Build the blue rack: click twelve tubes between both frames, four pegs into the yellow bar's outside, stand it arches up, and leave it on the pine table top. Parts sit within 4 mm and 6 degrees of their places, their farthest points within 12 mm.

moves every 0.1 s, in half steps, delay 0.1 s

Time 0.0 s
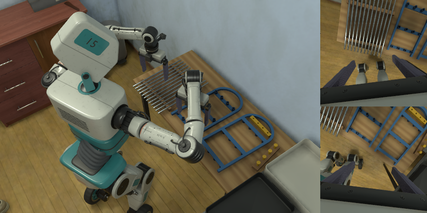C551 R517796473500600500584500445128e510745399 L472801550500600500584500446128e400744570

hold
B505500496
B517500487
B533499476
R504502502 B546499467
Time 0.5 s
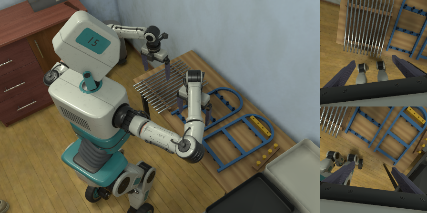C551 R519796473500600500582500443128e511745400 L476801551500600500582500443128e403744572

R503502501 L504502502 B552498462
B552498461
L501500497 B545499466
B533499475
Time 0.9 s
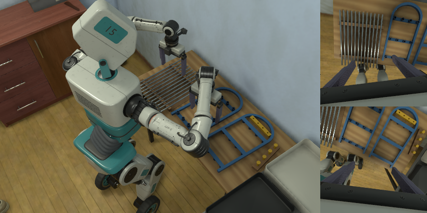C551 R533796477500600500575500434128e515745405 L499801560500600500575500434128e428744588

B516499487
R499498498 L496498498 B503500491
B498500481
B498500464
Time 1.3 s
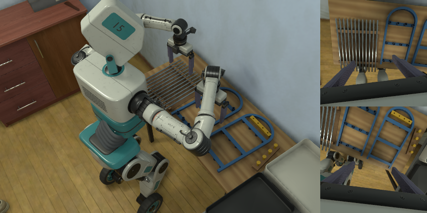C551 R536796476500600500572500431128e516745407 L506801561500600500572500431128e439745594

R501502497 B500500449
L503500498 B501500442
B501500445
L500500500 B500500455
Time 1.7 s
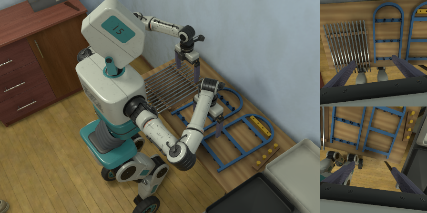C551 R532796457500600500560500420128e502745393 L515801545500600500560500420128e453745589

B500500470
hold
R502500503 L499500503
hold
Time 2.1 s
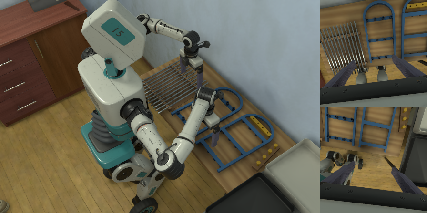C551 R528796449500600500554500416128e492745385 L519801538500600500554500416128e462744585

R500500500
hold
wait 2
R499500503
R498502508504502502500
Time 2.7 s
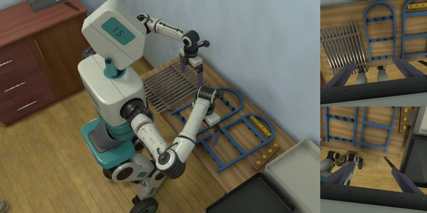C551 R529796450500600500554500416128e493745386 L518801538500600500554500416128e461744586

R498504520511508507500
R496504535518512510500
R494504551526516515500
R494502563532522520500e510516501
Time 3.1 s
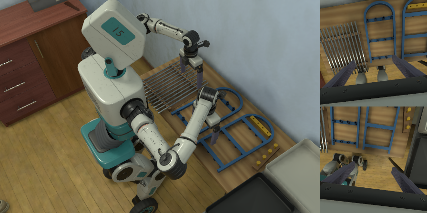C551 R528797454496600508550509414128e494747386 L518801538500600500554500416128e461745586

R496496573537528526500
R497486586542534533500
R505474596546540540500
R516462601548544548500
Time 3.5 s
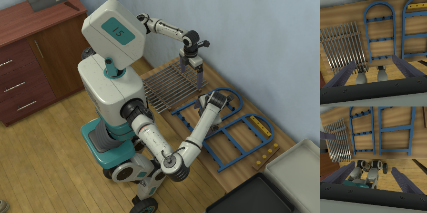C551 R527796470481591537526541413128e497752386 L518801538500600500554500416128e461745586

R530448604551550555500
R547436602550556565500
R573426594552558576500
R600424581551560586500
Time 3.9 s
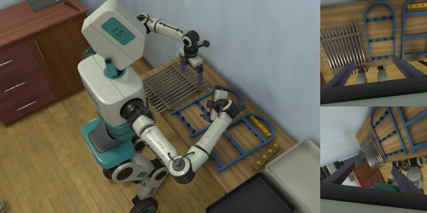C551 R533785493471558576470570435128e503761388 L518801538500600500554500416128e461745586

R630430565549562594500e532554520
R656442546549562601500e528546523
R674460526549560601500e524538523
R678476507546558596500e521532522
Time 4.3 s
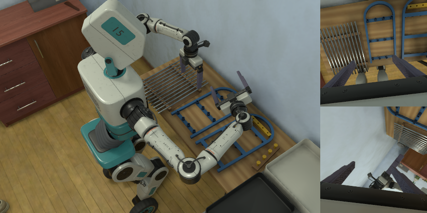C551 R561770507489508599409538487128e510773393 L518801538500600500554500416128e461744586

R671488488542556587500e516522518
R656494471537556574500e509510511
R636500458530554564500e505498504
R612512449522552557500e502488499
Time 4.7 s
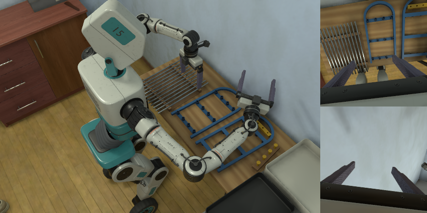C551 R598766506536483592409470530128e514778398 L519801538500600500554500416128e461744586

R593532445514548557500e501486497
R573556443508544561500
R551582445502538564500
R527598445500534568500
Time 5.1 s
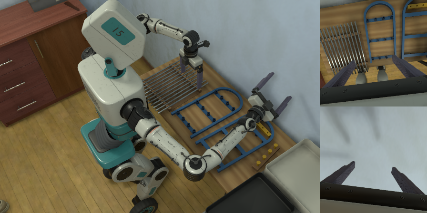C551 R619774494571498571448431550128e514775397 L518801538500600500554500416128e461745586

R505612447498530572500
R488616444497528575500
R484610437498528572500e507488503
R487596437496526566500e514486510
